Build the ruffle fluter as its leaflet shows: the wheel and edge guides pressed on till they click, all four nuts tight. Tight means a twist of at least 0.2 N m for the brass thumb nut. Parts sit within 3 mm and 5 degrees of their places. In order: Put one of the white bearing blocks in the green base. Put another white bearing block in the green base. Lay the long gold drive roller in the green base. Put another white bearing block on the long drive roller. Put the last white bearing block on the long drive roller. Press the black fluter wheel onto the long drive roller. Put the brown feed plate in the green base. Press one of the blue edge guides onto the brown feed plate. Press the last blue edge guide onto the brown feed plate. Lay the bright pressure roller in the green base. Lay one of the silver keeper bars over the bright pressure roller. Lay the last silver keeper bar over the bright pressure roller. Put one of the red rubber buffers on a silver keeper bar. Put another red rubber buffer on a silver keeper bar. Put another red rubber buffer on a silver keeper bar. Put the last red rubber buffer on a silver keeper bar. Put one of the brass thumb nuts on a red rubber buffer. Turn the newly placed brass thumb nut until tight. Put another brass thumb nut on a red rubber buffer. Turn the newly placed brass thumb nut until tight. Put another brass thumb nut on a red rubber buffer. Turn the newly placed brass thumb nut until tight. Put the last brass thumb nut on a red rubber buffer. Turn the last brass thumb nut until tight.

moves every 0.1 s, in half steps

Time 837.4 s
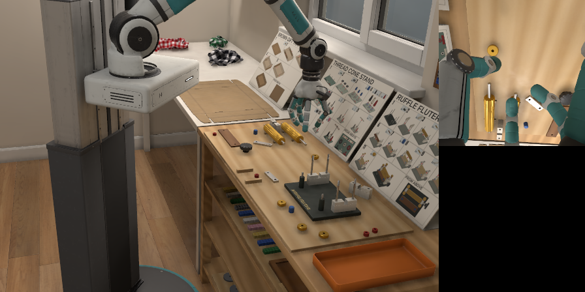C524 R581660672501600497411503546053t500465647i613464629m520528647r480528647l389464631e512527640

R486506626502442502500l497499497
R488518626502444502500
R488538628502444502500
R488558628504444500500
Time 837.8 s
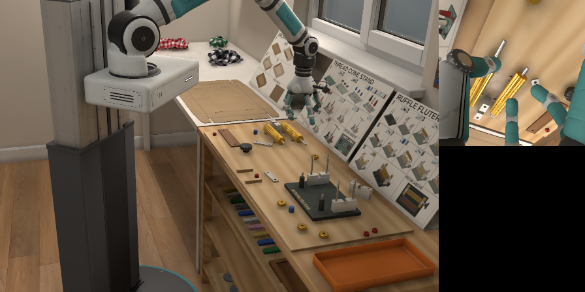C524 R579666700501600498400501504053t500465647i613464629m520528647r480528647l388464630e512538654

R489570618504448500500
R490570603502454500500
R492558579502466500500
R495540549502478500500
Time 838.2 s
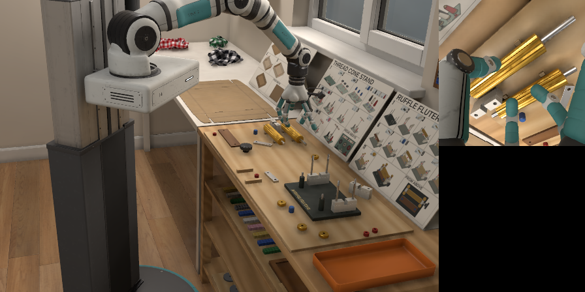C524 R578680721500600499404500473053t500465647i613464629m520528647r480528647l388464630e512558666

R498520522502488500500
R499506508
hold
R498496498
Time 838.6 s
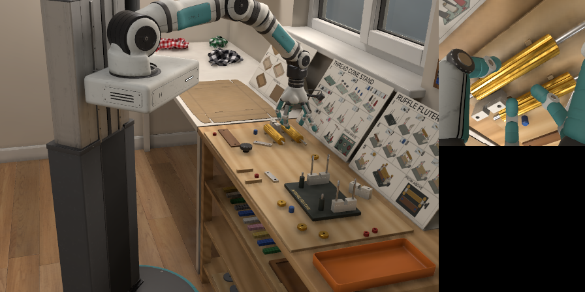C524 R578682723500600500405500470053t500465647i613464629m520528647r480528647l388464630e512563668

Rl499500499
R498502498t500504500m498497500r502497500
R498510498t500505500m497496500r503496500
R498522498t500505500m497496500r503496500l498499498
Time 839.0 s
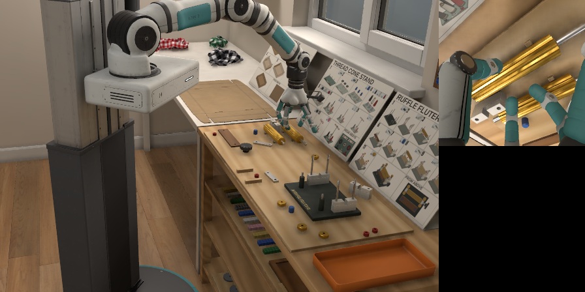C524 R578684723500600500405500470046t500469647i613464629m518525647r482525647l389464631e512564668

R498534498t500505500m497496500r503496500
R498534496t500505500m497496500r503496500
R500524498t500505500m497496500r503496500
R498512498t500505500m497496500r503496500
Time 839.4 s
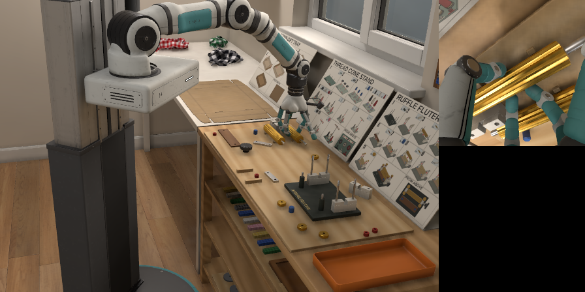C524 R578691722500600500405500470035t500475647i613464629m515521647r485521647l388463630e513570668

Rt500505500m500499500r500499500
R498498498t500505498i499500501m497495498r503495498
Rt500514492i495501504m492488493r508488493l502501502
Rt500523485i494502505m487481487r513481487l505502505
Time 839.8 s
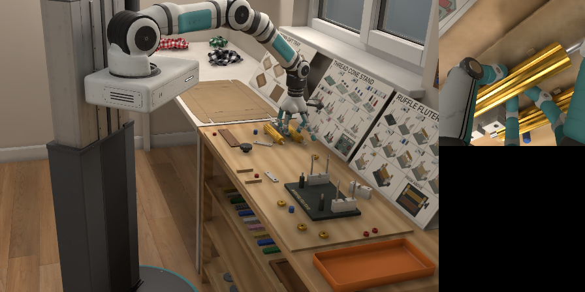C524 R578691722500600500405500470031t500478646i610464632m513520646r486520646l389464631e513570668

Rt500524485i494502505m487480487r514480487l508503507
Rt500524485i494502505l507502506
Ri494502505r511480488l507502505
Ri494502504
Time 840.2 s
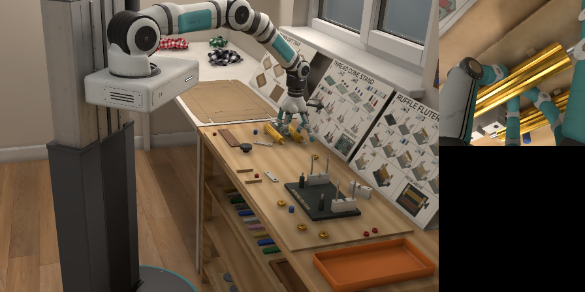C524 R578691722500600500405500470029t500478646i603467637m512520645r488520646l398467638e513570668

Ri494502504m490480488l504501503
Ri493502504r510480488l505502503
R498494498i493502504r509480488
Ri493502504l502501501
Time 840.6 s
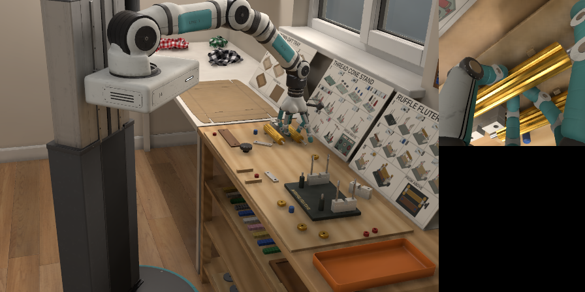C524 R578691722500600500405500470029t500478646i595469642m512519645r488519646l404469642e513570668

R498492500i493502503l503501502
Rm491480489l504501502
R496494500
R496496498i510497494l495498496
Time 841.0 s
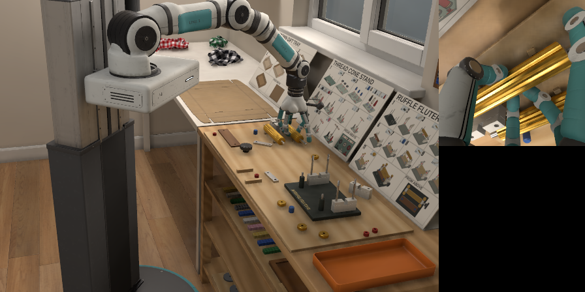C524 R578691722500600500405500470029t500478646i589471644m512519646r488519646l407470644e513570668

Ri514496492l491497494
Ri514496492m491480488l491497493
Ri512496491l491497493
Ri510497492l491497492
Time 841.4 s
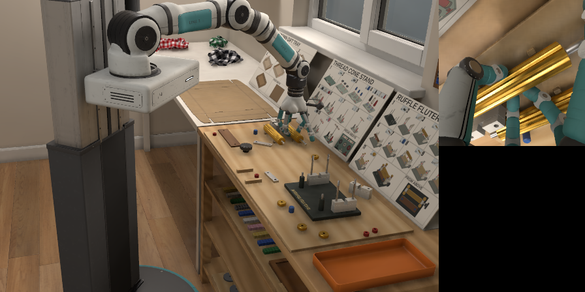C524 R578691722500600500405500470029t500478646i606466634m512519646r488519646l396466635e513570668

Rl491497493
Ri504498496l494498495
hold
hold
hold
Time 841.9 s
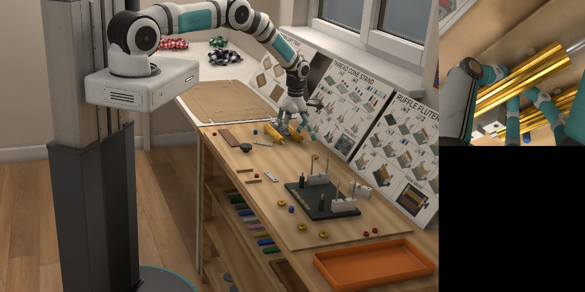C524 R578691722500600500405500470029t500478646i611464630m512519646r488519646l389464629e513570668

R498478498
R498460496502502500500
R499434492502510498500
R498412484500520498500
